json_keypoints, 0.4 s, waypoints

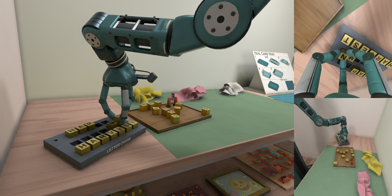R 513 86 49, 0 0 -100, -14 99 0, 21, tips 0 -16 152, 17 10 151, -17 10 152. Camera 109 419 248, 64 -72 -26, -73 -68 6
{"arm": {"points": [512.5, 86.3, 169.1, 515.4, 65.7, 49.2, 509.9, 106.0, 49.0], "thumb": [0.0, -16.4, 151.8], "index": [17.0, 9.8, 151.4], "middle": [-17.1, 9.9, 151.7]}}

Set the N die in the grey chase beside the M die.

{"arm": {"points": [512.6, 86.3, 160.3, 514.7, 73.3, 40.4, 511.3, 98.6, 40.3], "thumb": [0.0, -14.2, 150.8], "index": [4.0, 7.8, 146.4], "middle": [-4.1, 6.9, 146.6]}}
